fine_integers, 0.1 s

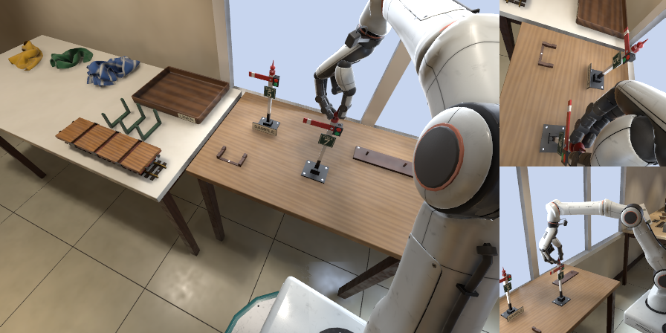R 592 261 291, -16 -39 -91, 31 85 -42, 12, tips 21 50 176, 33 80 177, 9 88 179, -14 58 86, -30 57 77. Base. Camera 5 196 738, 52 31 -80, 52 -85 0
59154,26051,29064,-5243,-29324,6461,1230,2123,5040,17623,3350,8035,17712,874,8765,17880,-1356,5762,8563,-2996,5727,7748,0,0,0

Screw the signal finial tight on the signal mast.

59219,25876,29047,-10807,-27129,6071,0,2414,7520,16731,3147,7177,17406,802,7031,17117,-1464,5846,8212,-2984,5810,7484,-5,15,0
